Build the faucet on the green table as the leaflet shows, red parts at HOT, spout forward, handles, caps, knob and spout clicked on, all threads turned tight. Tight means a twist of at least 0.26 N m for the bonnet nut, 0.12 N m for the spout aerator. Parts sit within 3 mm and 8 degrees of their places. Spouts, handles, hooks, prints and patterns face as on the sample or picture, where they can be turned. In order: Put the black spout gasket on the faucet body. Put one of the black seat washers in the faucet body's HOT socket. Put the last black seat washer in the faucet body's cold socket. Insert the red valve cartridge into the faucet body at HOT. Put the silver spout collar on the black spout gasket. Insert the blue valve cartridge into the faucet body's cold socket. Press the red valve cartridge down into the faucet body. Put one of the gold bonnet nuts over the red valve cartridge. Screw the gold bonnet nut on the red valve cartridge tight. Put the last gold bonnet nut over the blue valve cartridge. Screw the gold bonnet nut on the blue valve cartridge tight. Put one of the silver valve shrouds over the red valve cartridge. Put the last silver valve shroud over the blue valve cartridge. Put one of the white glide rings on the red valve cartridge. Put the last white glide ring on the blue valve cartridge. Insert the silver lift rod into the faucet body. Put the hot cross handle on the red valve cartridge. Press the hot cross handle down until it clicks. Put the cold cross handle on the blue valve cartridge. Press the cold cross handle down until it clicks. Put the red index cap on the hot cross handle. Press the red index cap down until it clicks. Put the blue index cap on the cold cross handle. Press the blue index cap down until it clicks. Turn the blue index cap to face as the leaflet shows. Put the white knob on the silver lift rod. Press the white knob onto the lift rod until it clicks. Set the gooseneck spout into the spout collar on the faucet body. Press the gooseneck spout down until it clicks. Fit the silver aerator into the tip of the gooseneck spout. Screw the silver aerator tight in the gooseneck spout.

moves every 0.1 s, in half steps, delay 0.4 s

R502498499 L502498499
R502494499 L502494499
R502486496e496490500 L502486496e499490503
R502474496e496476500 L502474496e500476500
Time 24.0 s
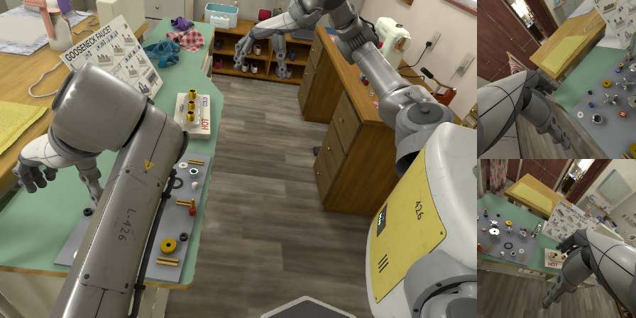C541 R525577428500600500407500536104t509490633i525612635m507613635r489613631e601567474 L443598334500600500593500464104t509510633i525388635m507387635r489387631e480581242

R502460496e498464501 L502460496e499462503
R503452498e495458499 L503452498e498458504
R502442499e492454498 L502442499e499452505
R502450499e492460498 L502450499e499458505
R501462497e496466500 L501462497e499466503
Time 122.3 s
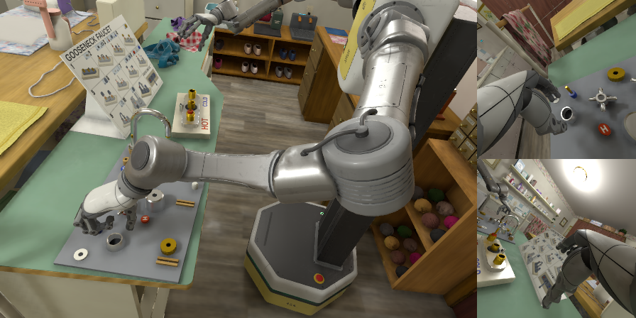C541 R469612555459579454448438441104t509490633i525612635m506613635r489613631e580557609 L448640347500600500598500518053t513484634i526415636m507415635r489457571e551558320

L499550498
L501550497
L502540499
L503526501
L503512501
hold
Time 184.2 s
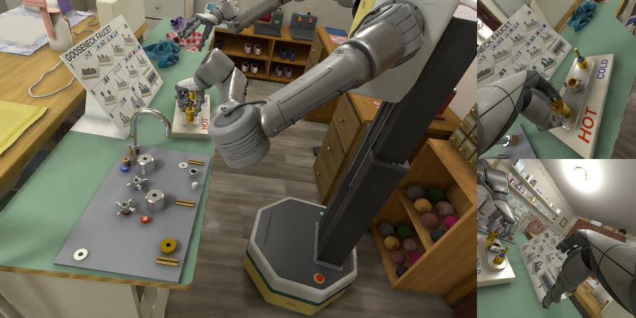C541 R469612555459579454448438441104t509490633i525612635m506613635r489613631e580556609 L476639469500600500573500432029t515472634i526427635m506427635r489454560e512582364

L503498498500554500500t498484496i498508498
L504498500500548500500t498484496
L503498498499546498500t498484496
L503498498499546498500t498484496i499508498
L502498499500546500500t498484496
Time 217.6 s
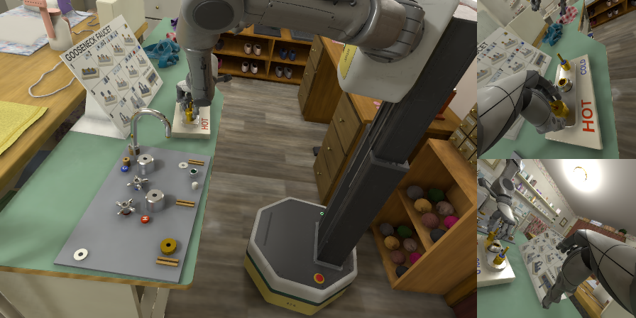C541 R469612555459579454448438441104t509490633i525612635m506613635r489613631e580556609 L477640469500600500554500416039t514477634i526422635m507422635r489456571e494528386

L500498496500550500500t501488498i499503499m500502499r500500497
L502498496500548500500t501484496i499505498m500504498
L503498498500548500500t501486497r500500497
L502498499502548499500t501486497i499509498m500506498r500500497
L502498499501548497500t501487497r500500497
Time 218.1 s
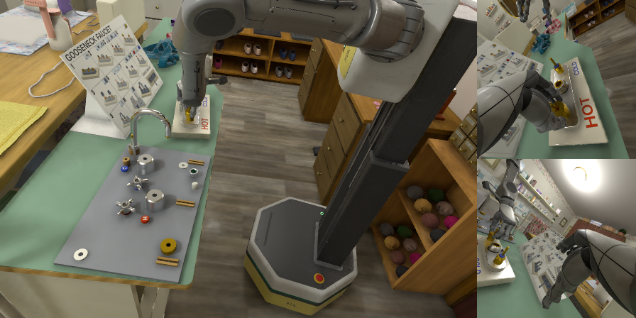C541 R469612555459579454448438441104t509490633i525612635m506613635r489613631e580556609 L476640470500600500532500405032t514476634i526428636m507427635r489456571e495530383

L502498499499546498500t501486497r500500497
L502498499500530500500t501486497r500499497
Lt501486497r500499497
Lt500486497r500499497
Lt500486497
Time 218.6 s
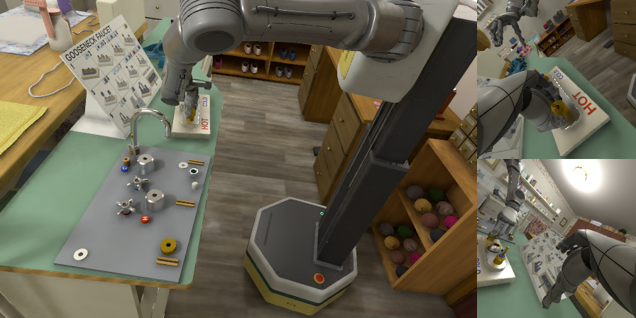C541 R469612555459579454448438441104t509490633i525612635m506613635r489613631e580556609 L476640469500600500483500401029t515473634i526427635m507427635r489456566e494537382

Lt501481495i499511497m500507497r500499499
L503498498500504500500t503467489i498518495m499514495
L503498498500510500500t505456480i497524491m499520491
L504498500500516500500t505456480i496525491
L504498500500522500500t505455479i496526490m500520491r500499499
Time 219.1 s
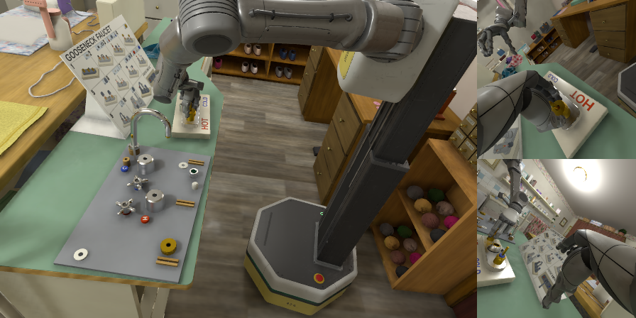C541 R469612555459579454448438441104t509490633i525612635m506613635r489613631e580556609 L476640469500600500475500403030t515473634i526427636m507428635r489455561e494537383

L504498500500530500500t505456479
L505498497500536500500t505456479
L505498497500538500500t505456479
L505498497500538500500t504456479i496527490
L505498497498540501500t504456479
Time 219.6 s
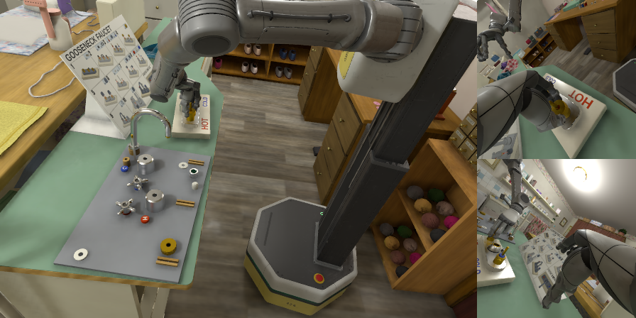C541 R469612555459579454448438441104t509490633i525612635m506613635r489613631e580556609 L476640469500600500465500406027t515472634i525427636m505429634r489454561e494538384

L507498496497540499500t504456480m501519492
L507498496497540499500t504456480
L507498496498538501500t504456479
L506498494498524501500t504456479i497528489m500516492
Lt504456479
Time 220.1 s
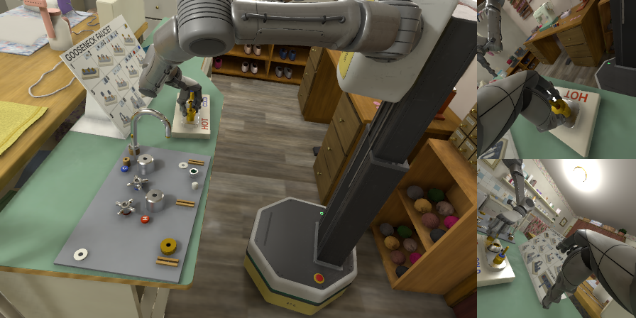C541 R469612555459579454448438441104t509490633i525612635m506613635r489613631e580556609 L476640470500600501436501423027t515471634i525427636m505430634r489453560e492541391

Lt503456479
L507498492500502500500t503457480i497529489m500515493
Lt503457480
L502498496500500500500t503457479
Lt503456479i494528489
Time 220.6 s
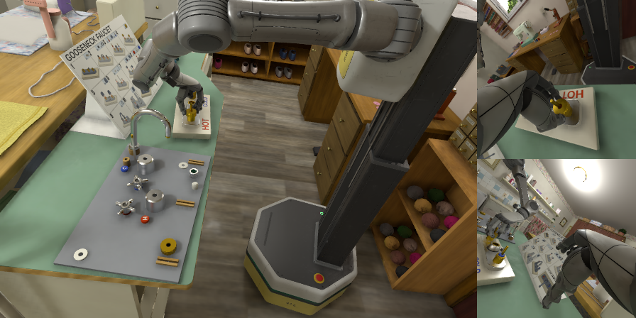C541 R469612555459579454448438441104t509490633i525612635m506613635r489613631e580556609 L476640470500600500420500440025t515471634i525426636m506433634r489453560e491542397

Lt503457480
Lt503457480
L501498497500500500500t503457480
Lt503457480
Lt503457480i494529489
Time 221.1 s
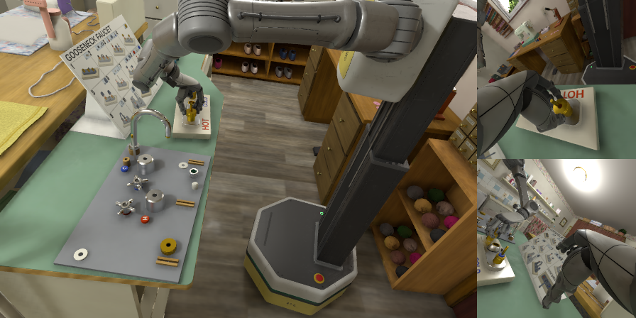C541 R469612555459579454448438441104t509490633i525612635m506613635r489613631e580556609 L476640470500600501421501439024t515470633i528427636m506433634r489453560e491543397

Lt503457480
Lt502458481i495528489m500514493
L504498495t500479493i499514496m500507497
L505498493498504501500t500501500i501500500m501500500
L507498492m500499500
